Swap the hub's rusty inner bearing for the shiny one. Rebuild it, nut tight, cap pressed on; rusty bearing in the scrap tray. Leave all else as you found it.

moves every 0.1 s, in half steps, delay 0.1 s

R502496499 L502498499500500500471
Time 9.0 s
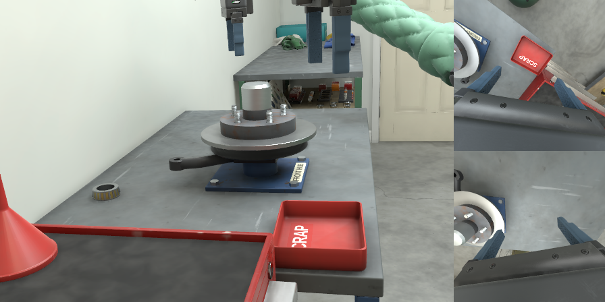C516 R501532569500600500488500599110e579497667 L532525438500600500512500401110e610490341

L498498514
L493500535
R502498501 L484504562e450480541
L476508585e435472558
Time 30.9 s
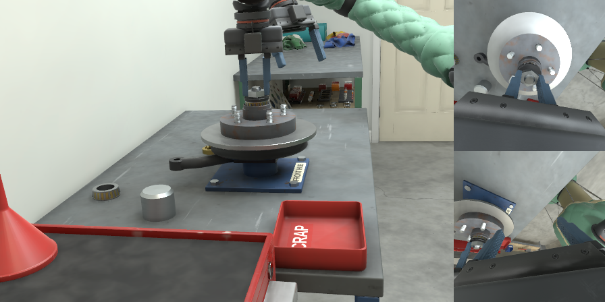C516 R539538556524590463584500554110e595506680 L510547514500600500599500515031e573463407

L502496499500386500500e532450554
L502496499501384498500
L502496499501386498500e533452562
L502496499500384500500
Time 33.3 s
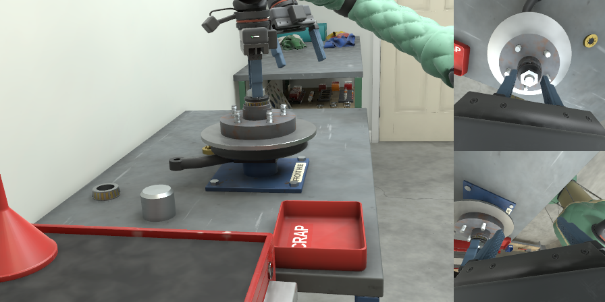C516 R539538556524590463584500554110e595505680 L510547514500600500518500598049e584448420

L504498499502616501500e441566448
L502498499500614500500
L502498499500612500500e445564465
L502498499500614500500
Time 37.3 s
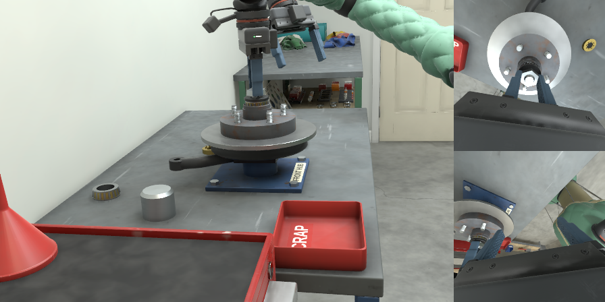C516 R539538556524590463584500554110e595506680 L510547514500600500468500595031e593440432

L502496499500388500500
L502496499500386500500
L502496499500392500518
L502496499500434500500e516494566
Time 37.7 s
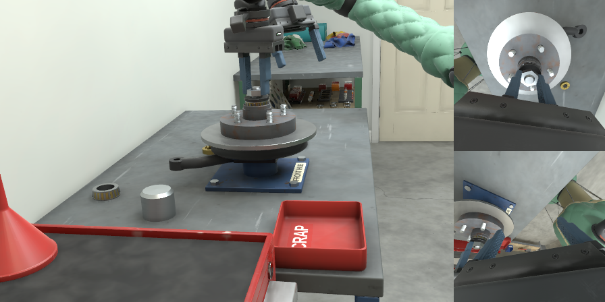C516 R539538556524590463584500554110e595505680 L510547514500600500407500537031e605433451

hold
hold
L503498495500500500500
hold
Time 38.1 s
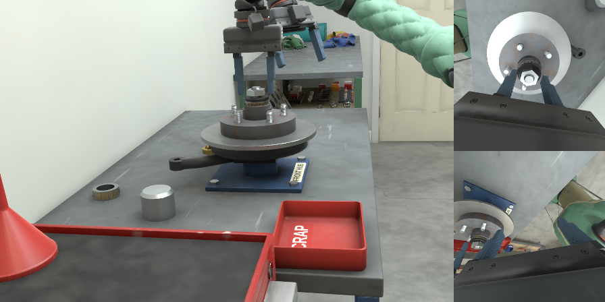C516 R539538556524590463584500554110e594505680 L509546514500600500402500519049e606432454

hold
hold
hold
L502498499500550500500
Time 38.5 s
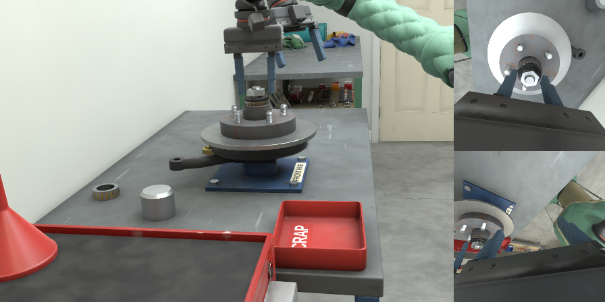C516 R539538556524590463584500554110e595505680 L510546514500600500402500519049e606432454

L502496499500598500500
L499498496500612500500e433538416
L501498496500614500500
L504498501500614500500
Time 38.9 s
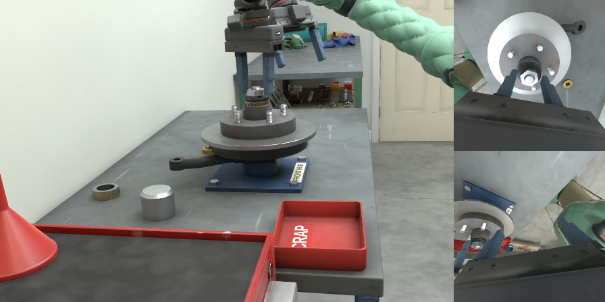C516 R539538556524590464584500554110e594505680 L509546514500600500436500577049e595438435

L504498501500614500500e434554427
L502498499500612500500
L503496497502612501500e437560440
L503498497502614499500
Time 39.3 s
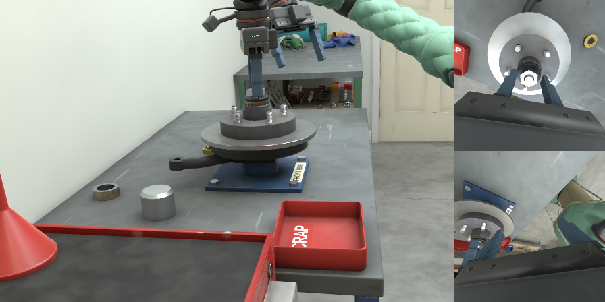C516 R539538556524590463584500554110e595505680 L510546514500600500518500598049e584449419

L502498499500614500500e440566453
L502498499500614500500
L504496501500616500500e447566464
L502498499500612500500
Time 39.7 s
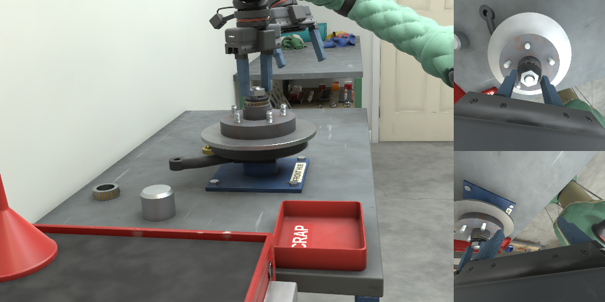C516 R539539556524590463584500554110e595506680 L510546514500600500587500549049e574462408

L502498499500614500500e451564473
L503498497500616500500
L504498499500612500500e457562481
L502498499501614498500
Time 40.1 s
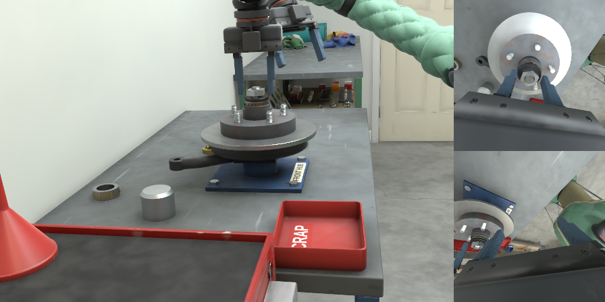C516 R539538556524590463584500554110e595505680 L510546514500600500594500465049e565475401

L502496499501614498500e462562488
L502498499502614501500
L502498499502614501500e467556493
L502498499500616500500
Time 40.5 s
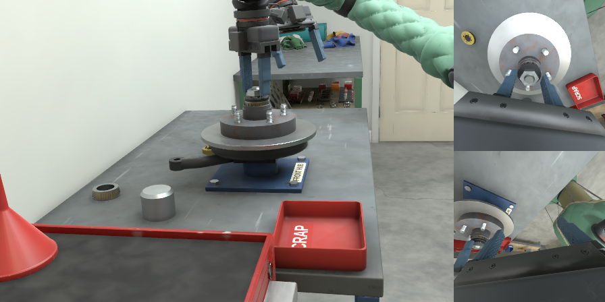C516 R539538556524590463584500554110e595506680 L510546514500600500533500406049e559487397

L502496499500614500500e467554500
L502498499500612500500
L502498499500604500460e475548502
L502500499500566500460
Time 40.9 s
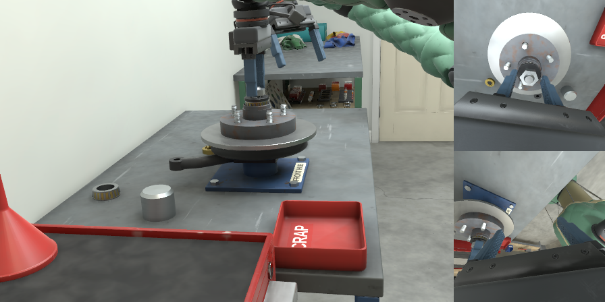C516 R539538556524590463584500554110e595506680 L509546514501600500450500413049e554497395

L504496499499522502460
L504496499499504502465
L503496497500492500500
L503496497500450500500
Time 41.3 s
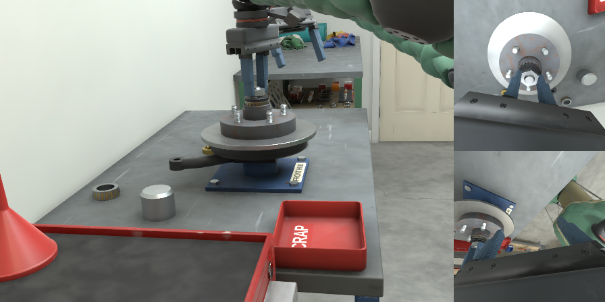C516 R539538556524590463584500554110e595506680 L509546514500600500435500424031e553498395

L503496497500408500500e510470511
L504496499500388500500
L504496499500382500500e518454517
L504496499500384500500
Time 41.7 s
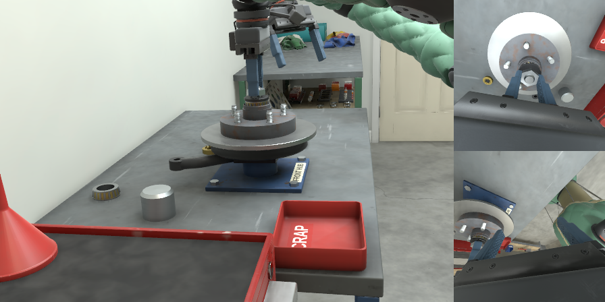C516 R539538556524590464584500554110e595506680 L509546514500600500496500400031e558489396

L504496499500384500500e519454522
L504496499500384500500e523450524
L504496499500384500500
L504496499500384500500e523452529
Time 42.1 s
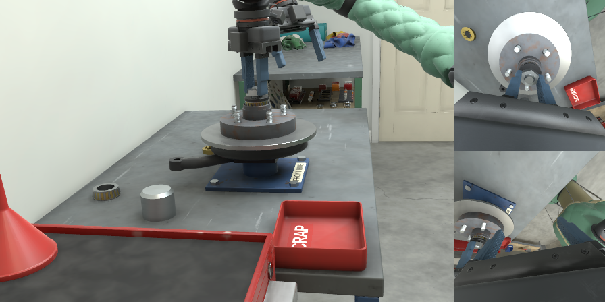C516 R539538556524590463584500555110e595506680 L509546514500600500574500433031e564478400

L504496499500384500500
L504496499500384500500e526450536
L502496499501384498500e529446541
L502496499500384500500
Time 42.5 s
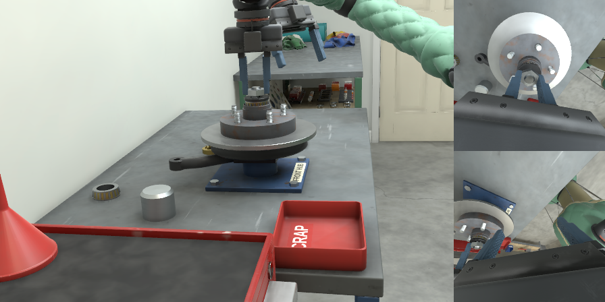C516 R539538556524590463584500554110e595506680 L510546514500600500599500514031e572464406

L502496499500386500500e531450549
L502496499501384498500
L502496499500386500500e536450561
L502496499500388500500
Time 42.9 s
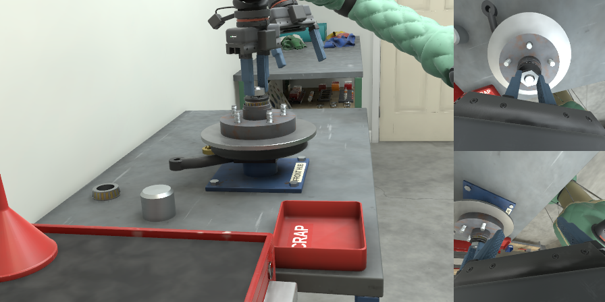C516 R539538556524590463584500554110e595506680 L510546514500600500553500585031e582452416

L502496499500386500500e537454572
L502496499500386500500
L502496499500386500500e538458584
L502496499500386500500
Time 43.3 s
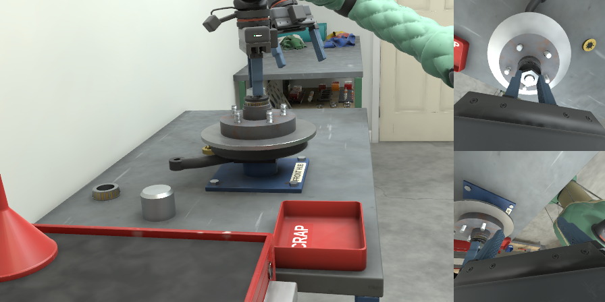C516 R539538556524590463584500554110e595506680 L510546514500600500469500595031e593440431

L502496499500384500500
L502496499500384500500e538474599
L502496499500392500518
L502496499500436500500
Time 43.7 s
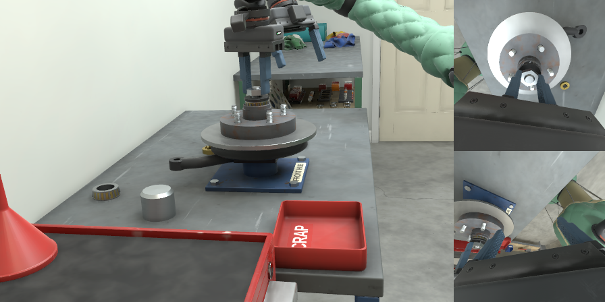C516 R539538556524590463584500554110e595505680 L510546514500600500407500537031e604433450

L503496497500478500500
L502498494
L503498497500510500500
L502498499500550500500
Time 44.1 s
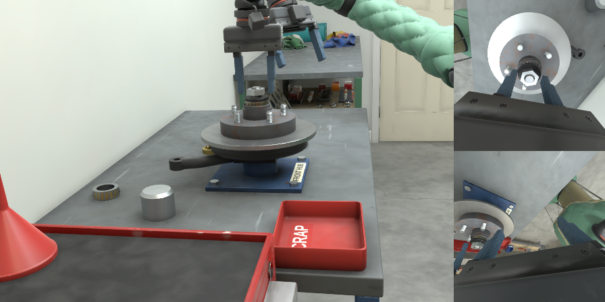C516 R539538556524590464584500554110e594505680 L510546514500600500402500520049e605432452

L502498499500592500500e443530433
L501498496500612500500
L503498497500616500500
L502496499502614501500e433552425
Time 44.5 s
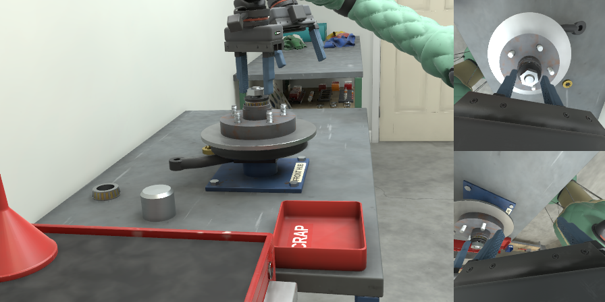C516 R539538556524590463584500554110e594505680 L510546514500600500436500577049e594439434

L504496501502614501500
L504496501500616500500
L502498499500614500500e438562445
L503498497500612500500
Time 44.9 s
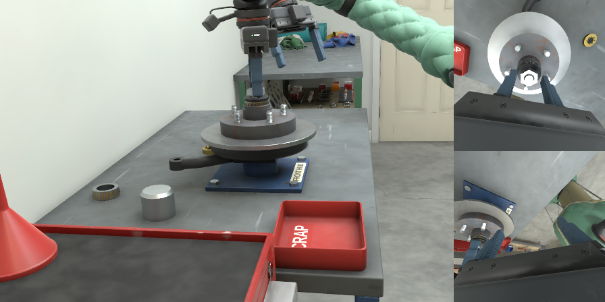C516 R539538556524590463584500554110e595506680 L510546514500600500519500598049e583450418

L502498499502612501500e444564454
L502498499502614501500
L502498499500614500500e445566465
L502498499500614500500
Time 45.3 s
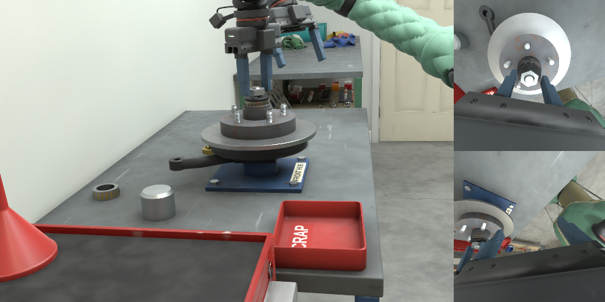C516 R539538556524590463584500554110e595506680 L510546514500600500587500549049e573463407

L502498499500612500500e451564473
L502498499500612500500
L504496499500612500500e459562483
L503498497500616500500e460562486
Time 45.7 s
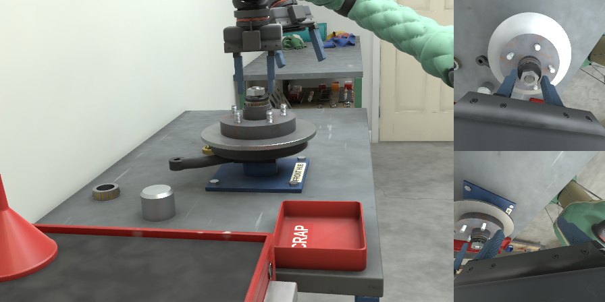C516 R539538556524590463584500554110e595506680 L510546514500600500594500466049e565475400

L502498499500616500500
L502498499501612498500e463560492
L502500499501612498500
L502498499500614500500e468556496
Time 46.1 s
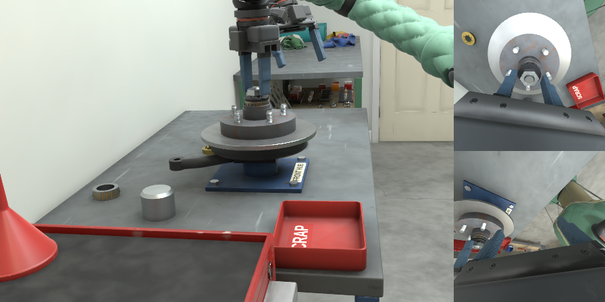C516 R539539556524590463584500554110e595506680 L510546514500600500534500406049e558487397

L502498499500616500500
L504496499500614500500e471552499
L502498499502606501460
L502498499500566500460
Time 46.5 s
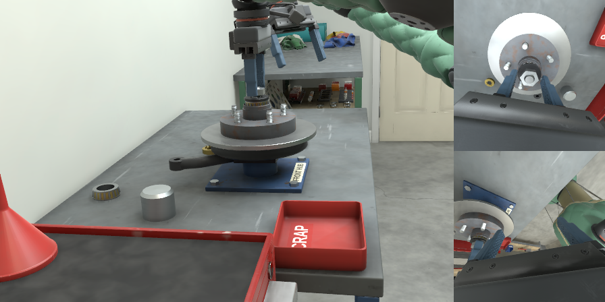C516 R539538556524590463584500554110e595506680 L510546514500600500450500413049e553498395

L502498499500524500460
L502496499499504502467
hold
hold
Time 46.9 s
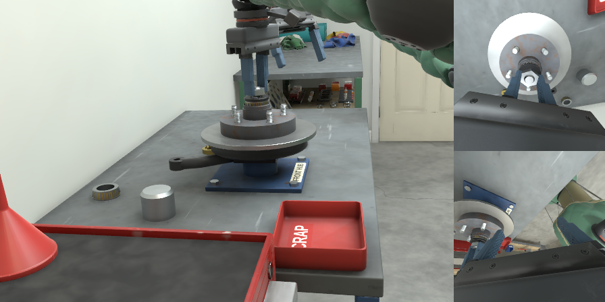C516 R539538556524590463584500554110e595506680 L510546514500600500434500425031e553499395

hold
L502496499500500500500
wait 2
L502496499500454500500e504482509
L502496499500408500500
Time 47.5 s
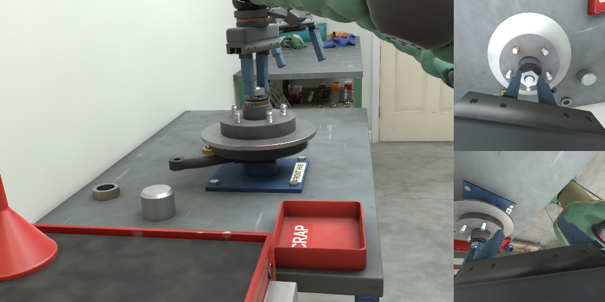C516 R539538556524590463584500554110e595506680 L510546514500600500445500416031e554497395

L502496499500394500500e515462512
L502496499500392500500
L502494499500392500500e516460517
L502494499500392500500
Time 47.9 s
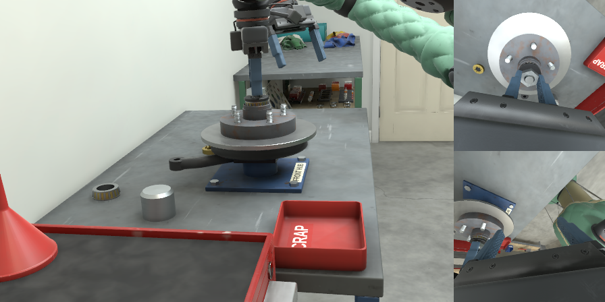C516 R539538556524590463584500554110e595506680 L510546514500600500524500403031e559487397

L502494499500394500500e520456520
L502494499500392500500
L502494499500390500500e520454526
L502494499500390500500
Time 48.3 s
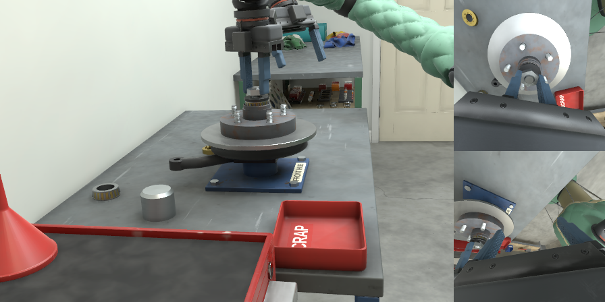C516 R539538556524590463584500554110e595506680 L510546514500600500587500451031e565476400

L502494499500392500500e524452533
L502494499500392500500
L502494499500394500500e525454538
L502494499500392500500
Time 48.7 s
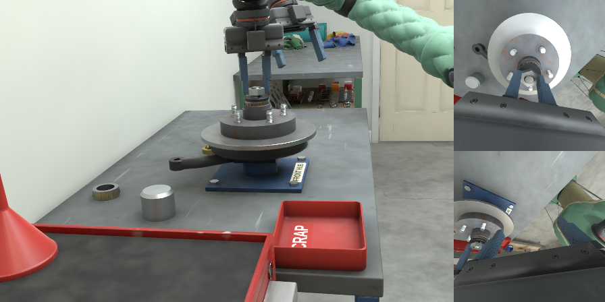C516 R539538556524590463584500554110e595506680 L510546514500600501595500531031e572464406

L502492499498392499500e529452547
L502492499500392500500e532452554
L502492499500392500500e533452556
L502492499501392498500e533452562
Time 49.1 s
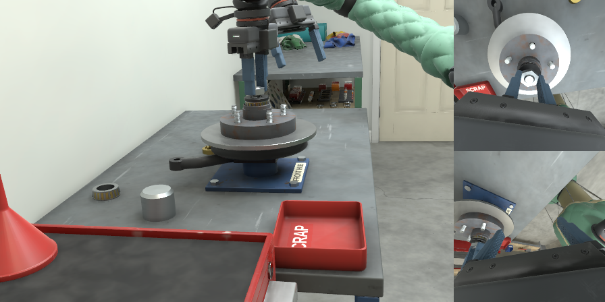C516 R539538556524590463584500554110e595506680 L510546514500600500542500591031e581452415

L502492499501392498500
L502492499500390500500
L502492499500392500500
L502492499501392498500e537464582
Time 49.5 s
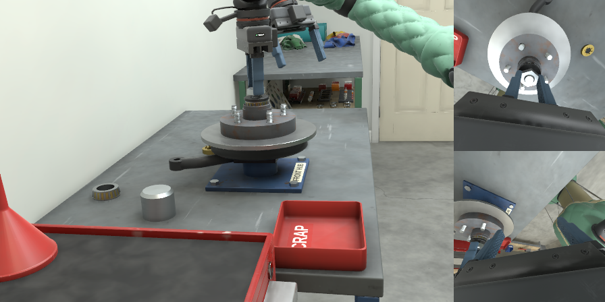C516 R539538556524590463584500554110e595506680 L510546514500600500462500592031e591442429

L502492499500392500500
L502490499498400499500
L502490499500438500500
hold
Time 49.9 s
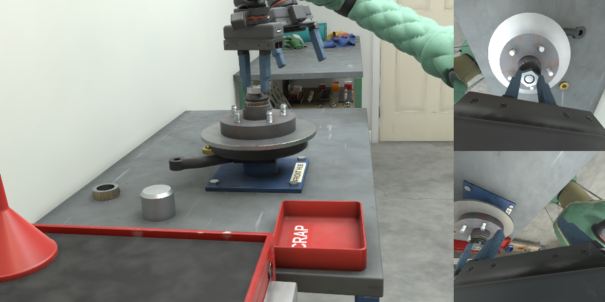C516 R539538557524590463584500554110e595505680 L510545514500600500412500548031e601434444

L503498497500498500500
hold
L502496499
L504476499e481512485
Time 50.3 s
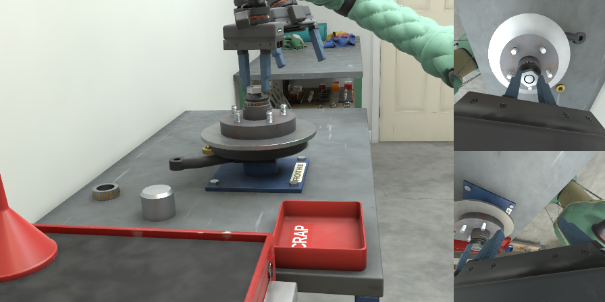C516 R539539556524590463584500554110e595505680 L509545514500600500412500547031e601434444

L503460497500502500500e475516462
L494466482502510501500e463524445
L487484463502520501500e449536427
L478508443501532498500e428562396
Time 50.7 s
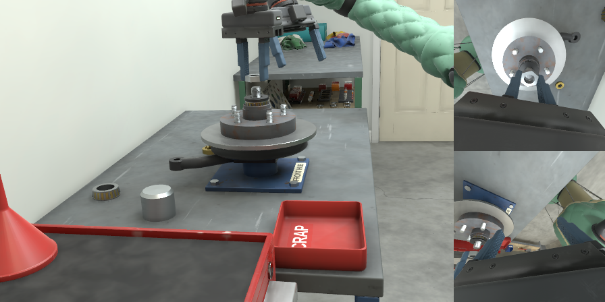C516 R539538556524590463584500554110e594505680 L508539510500600500416500554031e597438431

L469526428500540500500e410590369
L463536418500546500500e413604366
L463538412500550500500e435592392
L464536414500548500500
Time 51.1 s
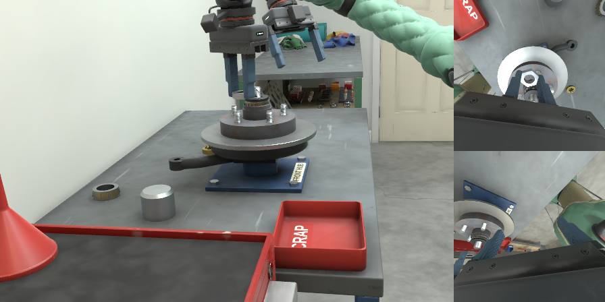C516 R539539556524590464584500554110e595505680 L500547493501600500439500579031e582456402

L467536419499548502500
L465544419499548502500
L465556419500546500500
L469566428500540500500
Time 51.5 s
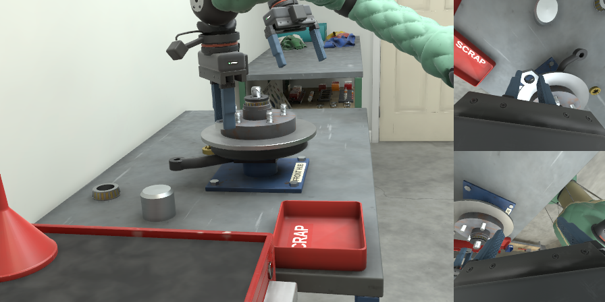C516 R539538557524590463584500554110e595506680 L492557475500600500471500596031e578469387

L475574438500536500500e469560467
L482584452499528502500e469556477
L487590463499520502500e466560481
L493582478500512500500e461574475
